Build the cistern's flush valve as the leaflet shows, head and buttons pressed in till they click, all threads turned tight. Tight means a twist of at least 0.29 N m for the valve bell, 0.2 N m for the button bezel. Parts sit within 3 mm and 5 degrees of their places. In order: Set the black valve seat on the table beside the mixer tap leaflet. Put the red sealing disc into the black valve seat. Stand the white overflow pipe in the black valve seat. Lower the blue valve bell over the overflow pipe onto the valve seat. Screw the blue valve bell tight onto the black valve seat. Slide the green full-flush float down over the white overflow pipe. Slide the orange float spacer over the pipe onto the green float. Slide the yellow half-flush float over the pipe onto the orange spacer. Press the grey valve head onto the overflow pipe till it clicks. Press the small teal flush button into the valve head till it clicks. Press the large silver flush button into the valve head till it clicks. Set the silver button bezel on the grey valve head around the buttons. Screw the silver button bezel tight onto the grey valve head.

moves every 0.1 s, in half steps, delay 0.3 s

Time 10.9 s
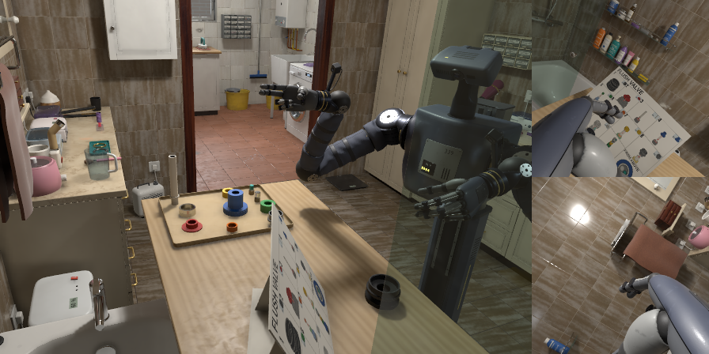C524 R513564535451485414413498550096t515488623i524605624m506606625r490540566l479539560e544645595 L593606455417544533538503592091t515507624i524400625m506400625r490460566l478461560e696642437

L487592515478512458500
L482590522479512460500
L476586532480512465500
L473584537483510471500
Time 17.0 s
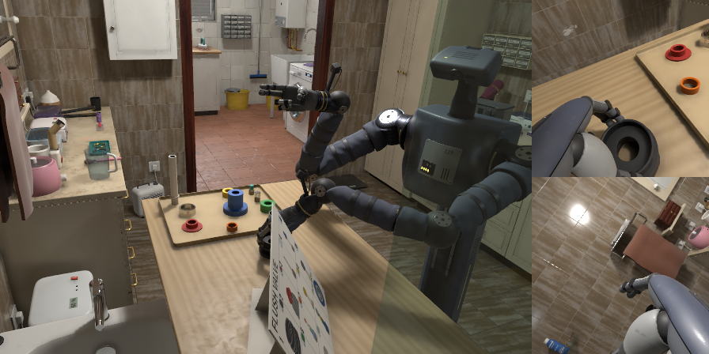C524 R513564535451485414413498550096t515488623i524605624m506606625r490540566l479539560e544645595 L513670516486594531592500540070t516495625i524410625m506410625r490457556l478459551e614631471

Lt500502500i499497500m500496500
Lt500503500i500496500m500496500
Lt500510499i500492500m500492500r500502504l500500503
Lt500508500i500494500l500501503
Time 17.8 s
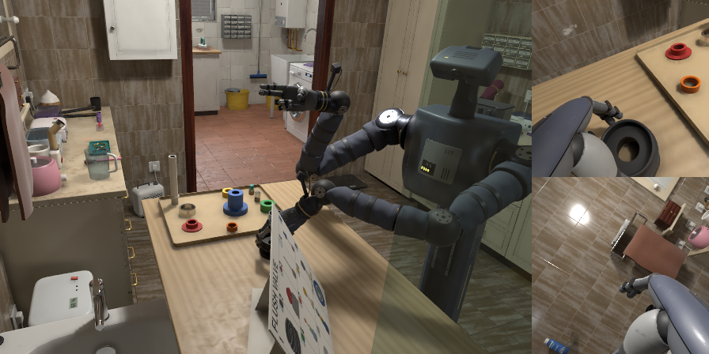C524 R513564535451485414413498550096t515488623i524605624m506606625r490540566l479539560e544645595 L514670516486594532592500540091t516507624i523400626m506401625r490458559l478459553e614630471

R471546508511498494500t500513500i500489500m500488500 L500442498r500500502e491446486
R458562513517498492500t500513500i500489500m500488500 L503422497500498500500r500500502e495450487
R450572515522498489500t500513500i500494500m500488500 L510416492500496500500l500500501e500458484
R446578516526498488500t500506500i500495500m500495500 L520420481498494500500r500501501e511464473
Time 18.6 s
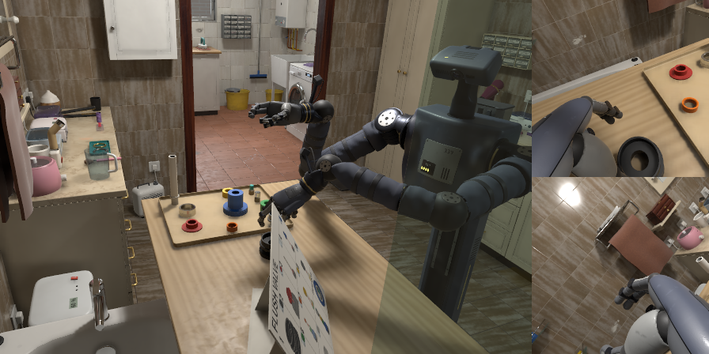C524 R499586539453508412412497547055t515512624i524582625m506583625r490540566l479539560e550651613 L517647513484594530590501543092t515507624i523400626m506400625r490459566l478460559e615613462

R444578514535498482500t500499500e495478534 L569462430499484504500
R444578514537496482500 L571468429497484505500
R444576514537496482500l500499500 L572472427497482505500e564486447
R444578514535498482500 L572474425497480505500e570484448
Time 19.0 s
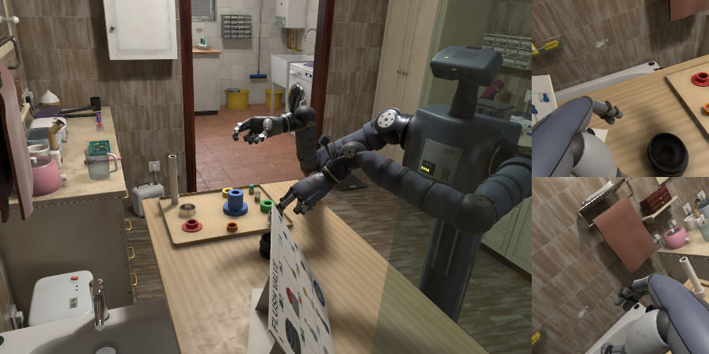C524 R487604542457536417410496544052t515513624i524580625m506581625r490540566l479540560e550648622 L530635499477593527585506553092t515507624i523400626m506400625r490460566l479460559e626610448

R443578512535498484500 L572478425497480505500
R445578512535498484500 L572480427499480504500
R445578512533498483500r500500501 L572480427497480505500
R445580510531498483500 L574482426497480505500
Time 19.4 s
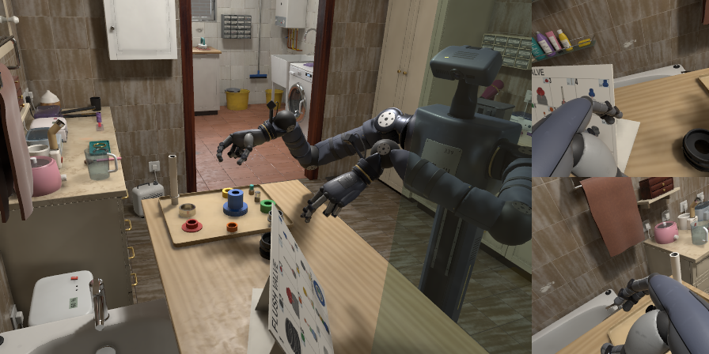C524 R474623546466562430409497541051t515513624i524580625m506580625r490540566l479539560e547644623 L545629482469593521576511564092t515507624i523400626m506400625r490460566l479460560e642608436

R445580510530498485500 L572482425497480505500e582494472
R445582510528498488500 L572482425497480505500e589488474
R446582508525498491500 L572484427499480504500
R450582507521500491500 L572482427499482504500
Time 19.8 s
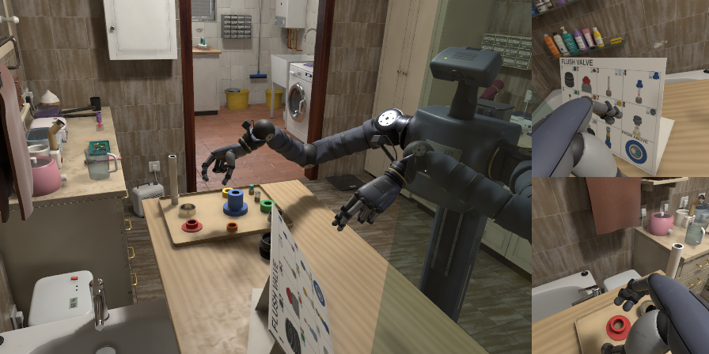C524 R462642549477582447408499538051t515513624i524580625m506580625r490540566l479539560e544640617 L561624466462591514564515575092t515507624i523400626m506400625r490460566l479460560e660607429

R458576503513500495500 L572482427497482505500
R467564499508500498500 L572482427497484505500
R479544496 L570480427497486505500
R489524496 L570478427499486504500e592484509
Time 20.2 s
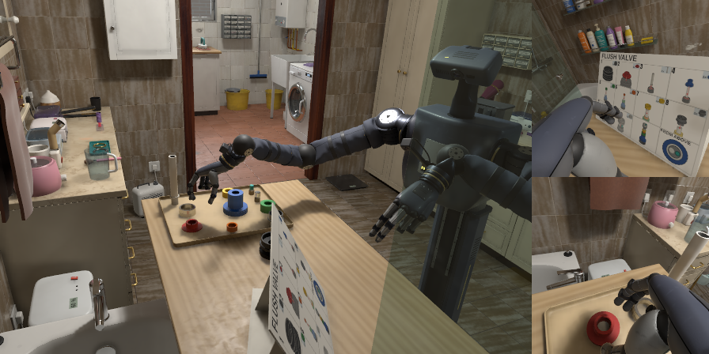C524 R451661552486591462407501537051t515513624i524580625m506580625r490540566l479539560e542639609 L577620449456590506552519583092t515507624i523400626m506400625r490460566l479460560e680606426

R496510499e500500500 L570476427499486504500
L569474430498490502500
R500498500 L562476437498494500500
L552482446500496500500
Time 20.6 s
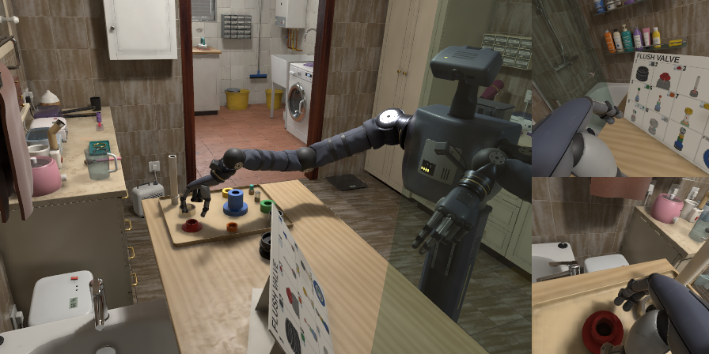C524 R447670551486592464407500536051t515513624i524580625m506580625r490540566l479539560e542640606 L593616432453588500541522588092t515507624i523400626m506400625r490460566l479460560e701604428

L535486462
L520492479
L508496492
L502498498
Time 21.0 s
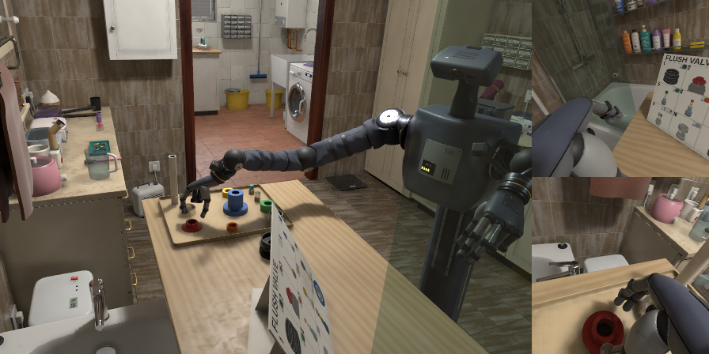C524 R447669551486592464407500537051t515513624i524580625m506580625r490540566l479539560e542640606 L605611419452588497537523590092t515507624i523400626m506400625r490460566l479460560e714602432

hold
hold
R500506498
R499514494
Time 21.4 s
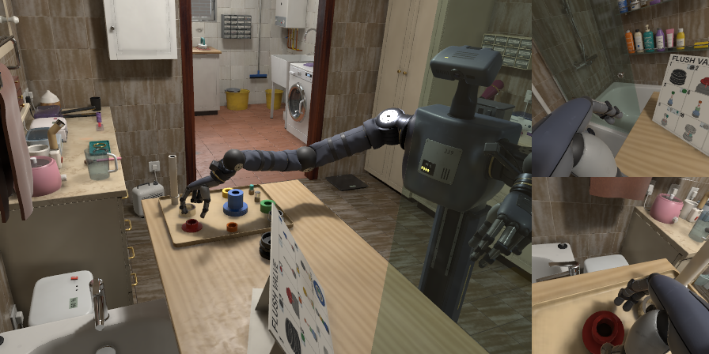C524 R446669551486592464407500537051t515513624i524580625m506580625r490540566l479539560e542640606 L607610417452588497537523590092t515507624i523400626m506400625r490460566l479460560e716602433

R498524490
R497530488t500504500i500496500m500496500
R496526491t500512500i500488500m500488500
R496518493t500512500i500488500m500488500
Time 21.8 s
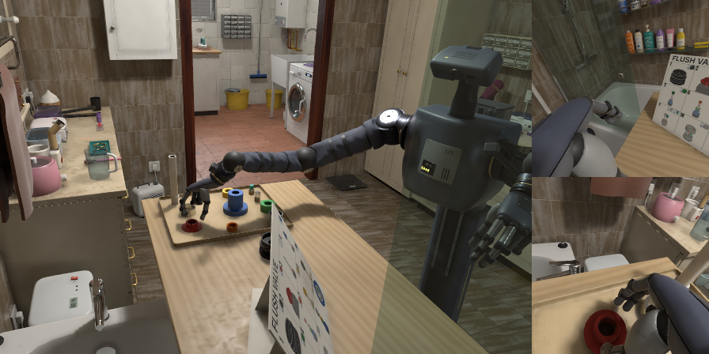C524 R446672550486592464407500537051t515513624i524580625m506580625r490540566l479539560e542640604 L607610417452588497537523590092t515507624i523400626m506400625r490460566l479460560e715602433

R499508496t500511500i500489500m500489500
Rt500499500i500499500m500499500
Rt501507498i499496498m500497498r500500499l500501499
Rt501516496i498492498m500494497r500500497l501500497 L500500500
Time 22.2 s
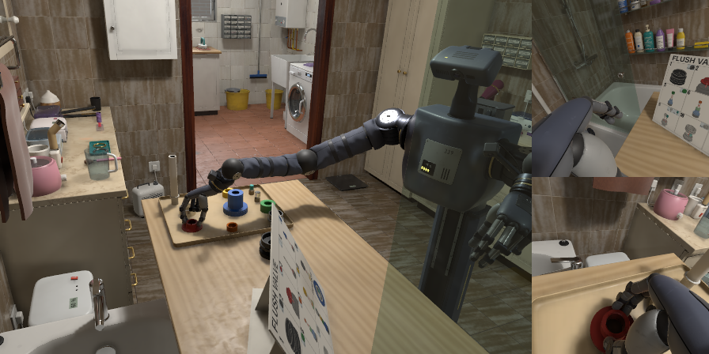C524 R445676548486592464407500537034t515521625i524571626m506570626r490540566l479539560e542641602 L607610417452588497537523590092t515507624i523400626m506400625r490460566l479460560e715602433

Rt502521494i498490497m500491496
Rt501520495r500500497l501501497
R500500500i499488497m500490497r500500497l501501497
R500492500r500500497
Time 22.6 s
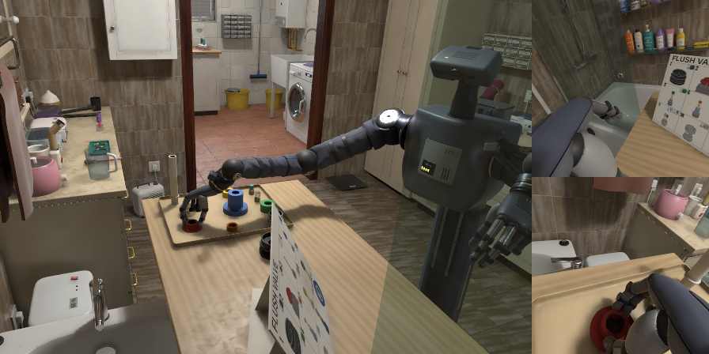C524 R446677548486592464407500537032t515522624i524570625m506569625r490540564l479539557e542641602 L607610417452588497537523590092t515507624i523400626m506400625r490460566l479460560e715602433

R502480500r500500497l500500498
R511462495500498500500
R524452489500494500500t502520495i498489498r500501497l500500498
R544450478500492500500
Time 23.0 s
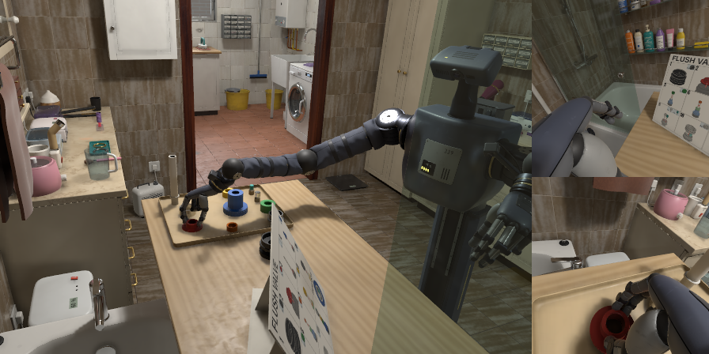C524 R446676548486592464407500537032t515522624i524570625m506569625r490540561l479540555e542641602 L607610417452588497537523590092t515507624i523400626m506400625r490460566l479460560e716602433

R563456472500490500500
R578466464500488500500t502518496i498490498m500493498r500501498l500501499
R586472461500486500500t503520495i498489497l500501499e510512526
R589478458500484498500
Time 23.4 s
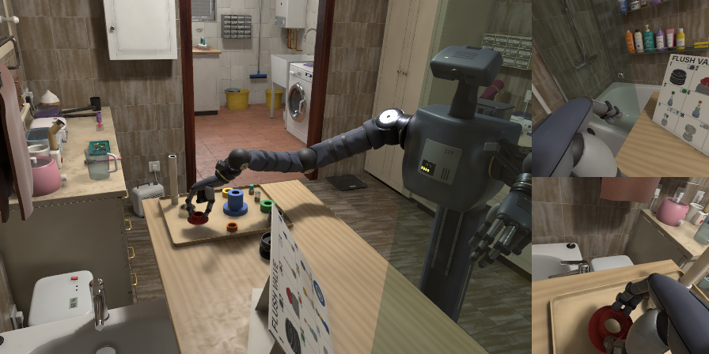C524 R455665544487592464405499532031t515522624i524570626m506568625r490541558l479540553e543642607 L607610417452588497537523590092t515507624i523400626m506400625r490460566l479460560e716602433

R591484458500482498500m500492497r499501499l500501499
R593490457500482498500
R593494457500482498500
R593496457500484498500
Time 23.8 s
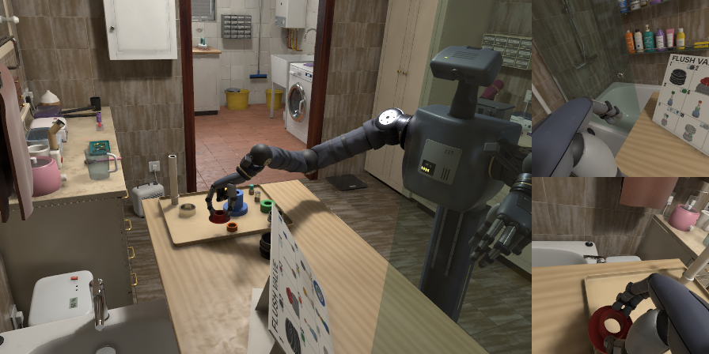C524 R472660536491592462402499522031t515522624i524570626m506568625r490541557l478541552e545644610 L607610417452588497537523590092t515507624i523400626m506400625r490460566l479460560e715602433

R591498456500484498500e507512494
R587502458500486498500
R582504462500490500500
R567508469500494500500t501517496i499490498m500494498r500501500
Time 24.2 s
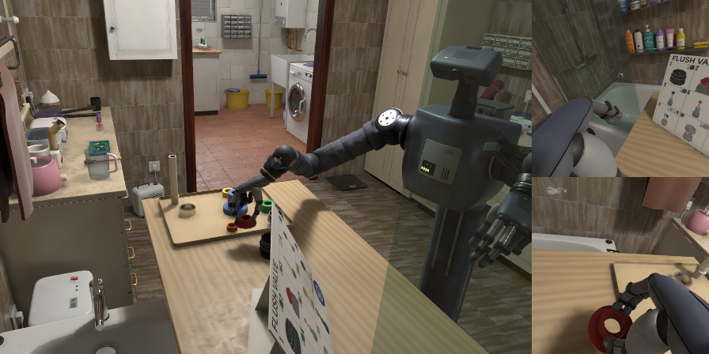C524 R496658525496592461400500508031t515522624i524570626m506568625r490542556l478542551e548649611 L607610417452588497537523590092t515507624i523400626m506400625r490460566l479460560e715602433

R552512476500496498500t501515497i499491498m500495499
R532510485t501514497
R517508492
hold
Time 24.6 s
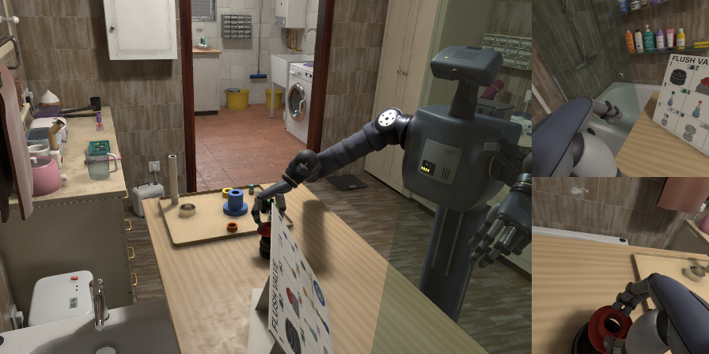C524 R511660518499592461400500503032t515522624i524570626m506568625r490542556l478542551e550653608 L607610417452588497537523590092t515507624i523400626m506400625r490460566l479460560e715602433

hold
R500500500
hold
hold
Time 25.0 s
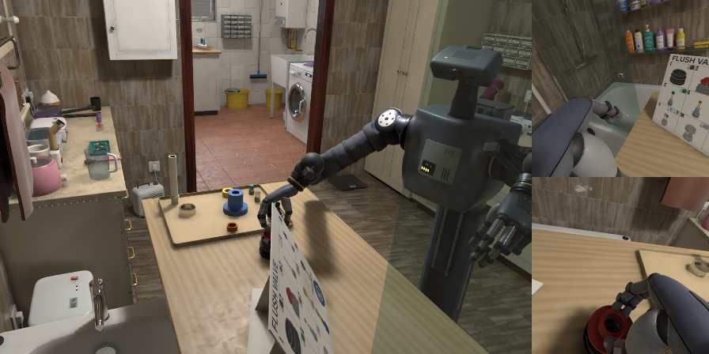C524 R513661517499592461400500503032t515522624i524570626m506568625r490543556l478542551e551654607 L607610417452588497537523590092t515507624i523400626m506400625r490460566l479460560e715602433

R500502500502500502500
R498508502503500503500
R499512504503500505500
R499516504505500505500
R500516502
R500516500
R500512500
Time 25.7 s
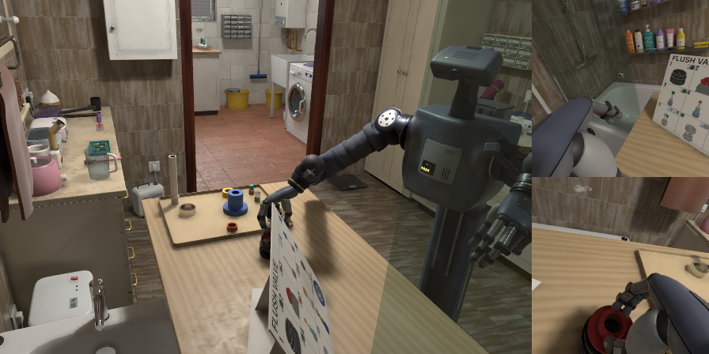C524 R513663518497593463400497503032t515522624i524570626m506568625r490543556l478542551e551654607 L607610417452588497537523590092t515507624i523400626m506400625r490460566l479460560e716602433

R500506500
hold
R500502500
hold
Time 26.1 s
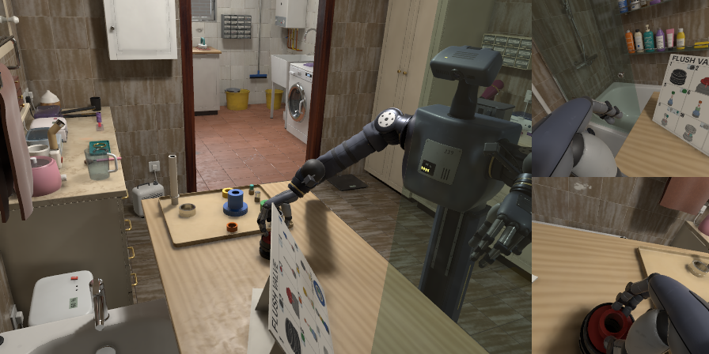C524 R513666518496593464400497503032t515522624i524570626m506568625r490543556l478542551e552655608 L607610417452588497537523590092t515507624i523400626m506400625r490460566l479460560e716602433

hold
R500502500
R500506500
R500508500
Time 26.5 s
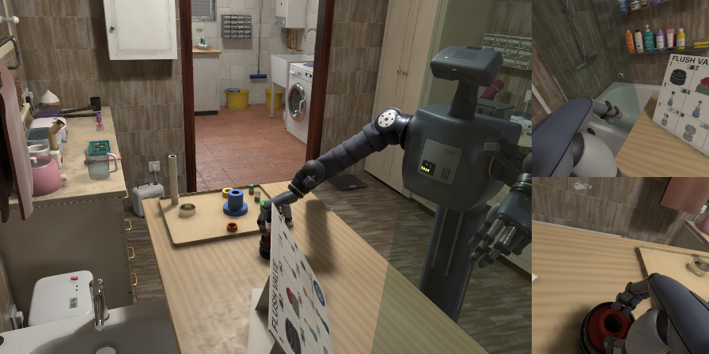C524 R513667518496593464400497503032t515522624i524570626m506568625r490543556l478542551e552655608 L607610417452588497537523590092t515507624i523400626m506400625r490460566l479460560e716602433

R500508502t502511498i499494499m500496499
Rt501504500i500498500m500499500
R500502500t500499500i500501500m500501500
R498504500t499498500i500502500m500502500
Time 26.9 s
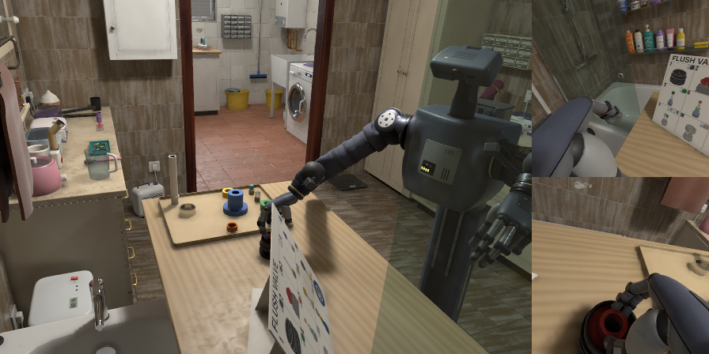C524 R513668518496593464400497503032t515522624i524570626m506568625r490543556l478542551e553656608 L607610417452588497537523590092t515507624i523400626m506400625r490460566l479460560e715602433

Rt499497500i500503500m500504500
Rt500496500i500504500m500506500
Rt500497500
Rm500506501
R500500500t500496500m500507501
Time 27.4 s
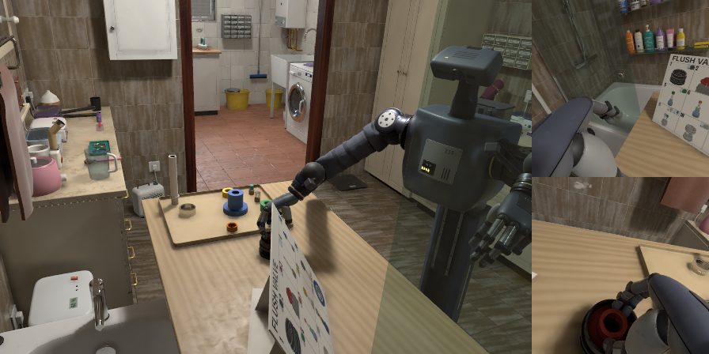C524 R513668518496593464400496503037t515519624i524573626m507569625r490543556l478542551e553656608 L607610417452588497537523590092t515507624i523400626m506400625r490460566l479460560e716602433

R500490500
R498474500t500497500i500498500m499504502
R493452506500502500500m500502500r500498510l501497509e482478494
R488436513500504500500t500509499i499495499m500496499r500498509l501497508e476470495
R473430526500506500500t501516498i499492499m500492498r500499505l501499504
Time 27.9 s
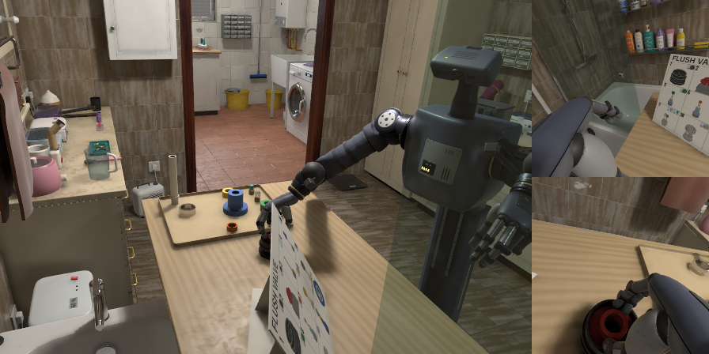C524 R513667518496593464400497503044t515517624i524576626m507576625r490543556l478542551e552655608 L607610417452588497537523590092t515507624i523400626m506400625r490460566l479460560e716602433

R457432538500510498500t500502500i500499500m500498500r500500503l500500502
R446438551500512498500i500503500
R437444559500514500500r500500502
R434452562498516500500
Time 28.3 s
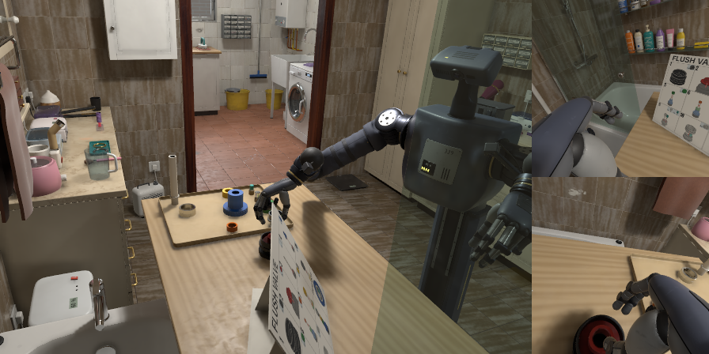C524 R508653522494593465400497507028t516527623i523569625m506571624r490541564l479539558e547648608 L607610417452588497537523590092t515507624i523400626m506400625r490460566l479460560e716602433

R432458562498516500500
R430464564500518500500e487468525
R428466565500518500500e489466523
R426470565500518500500
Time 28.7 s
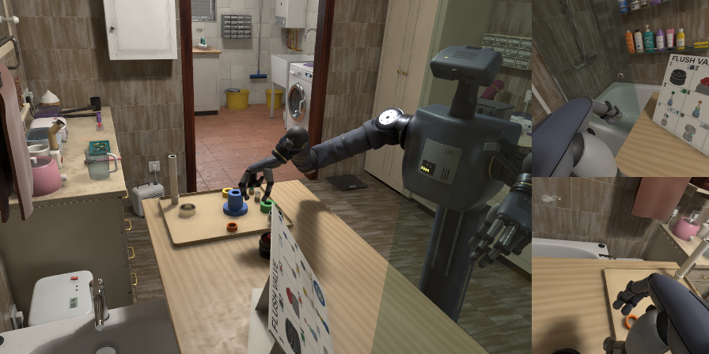C524 R496642533492593464401497516038t515520624i523573625m506573625r490541566l479539559e544643611 L607610417452588497537523590092t515507624i523400626m506400625r490460566l479460560e716602433

R427472567498518500500
R429474567498520500500
R427476567500520500500
R426478565500518500500
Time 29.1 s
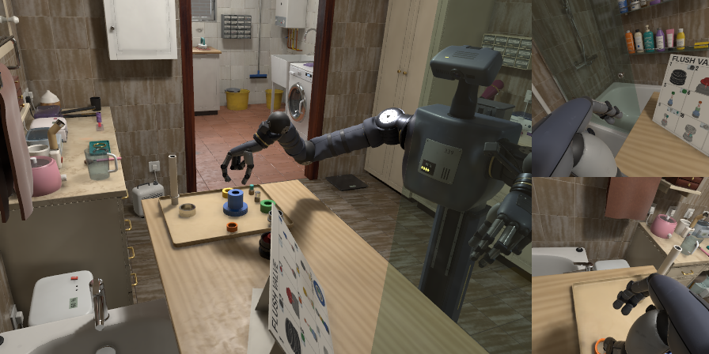C524 R480635548487593466404498530038t515520624i523573625m506573625r490541566l479539559e542636616 L607610417452588497537523590092t515507624i523400626m506400625r490460566l479460560e716602433

R426480565500518500500
R424482566500518500500
R425484568500516500500
R424488566500514502500
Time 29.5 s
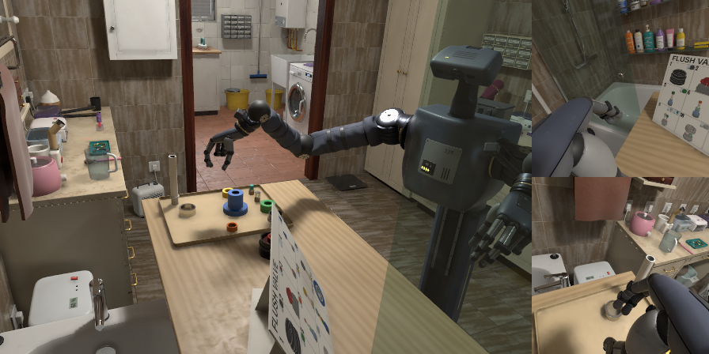C524 R461629565483593467410499544038t515520624i523573625m506573625r490541566l479539559e539629617 L607610417452588497537523590092t515507624i523400626m506400625r490460566l479460560e716602433

R424490564500514502500
R425494561500512502500
R430498554500510502500
R440504544
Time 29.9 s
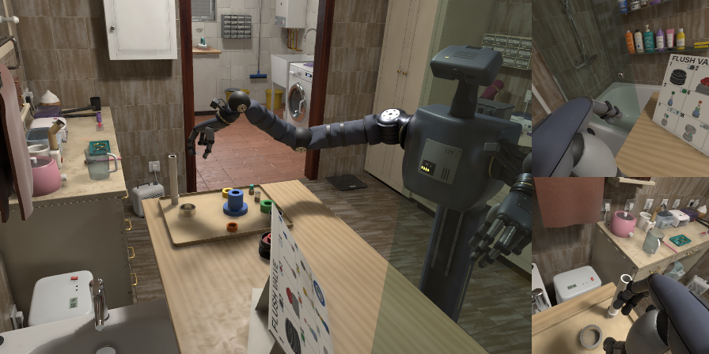C524 R444626580480593469416500554038t515520624i523573625m506573625r490541566l479539559e536620613 L607610417452588497537523590092t515507624i523400626m506400625r490460566l479460560e716602433

R452508531
R469510517
R485508507
R494504501
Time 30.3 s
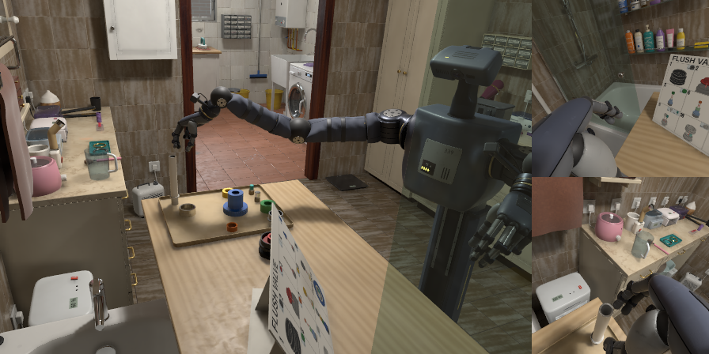C524 R429626591478593469419501559038t515520624i523573625m506573625r490541566l479539559e534609607 L607610417452588497537523590092t515507624i523400626m506400625r490460566l479460560e716602433

hold
hold
hold
R498506498
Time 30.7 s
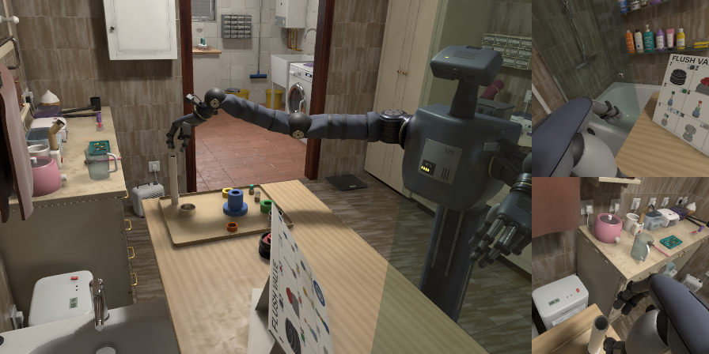C524 R426628593478593470419500559038t515520624i523573625m506573625r490541566l479539559e533607605 L607610417452588497537523590092t515507624i523400626m506400625r490460566l479460560e716602433

R495514497
R492524492
R490534490500502498500
R489536488
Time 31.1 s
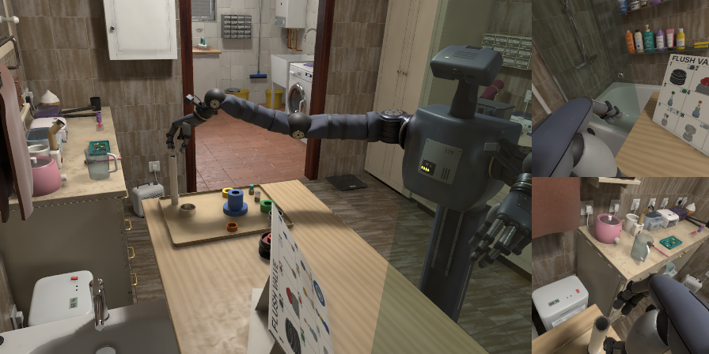C524 R426628593478593470419500559038t515520624i523573625m506573625r490541566l479539559e533608605 L607610417452588497537523590092t515507624i523400626m506400625r490460566l479460560e716602433

R491534488t500504500i500497500m500496500
R494528491t500512500i500489500m500488500
R497518495i500489500m500488500
R500508498t500511500i500488500m500489500
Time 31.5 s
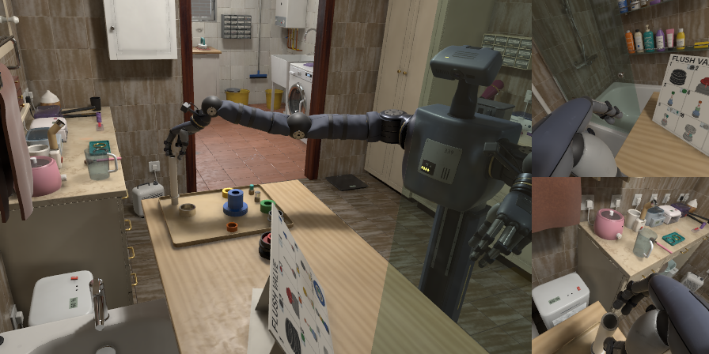C524 R424635591478593470420501560038t515520624i523573625m506573625r490541566l479539559e533606601 L607610417452588497537523590092t515507624i523400626m506400625r490460566l479460560e716602433

Rt500499500i500499500m500499500
Rt501507498i499498499m500497498r500500499l500500499
Rt502516495i499495498m499494497r500500497l501500498
Rt502521493i499492497m499491496l501500497
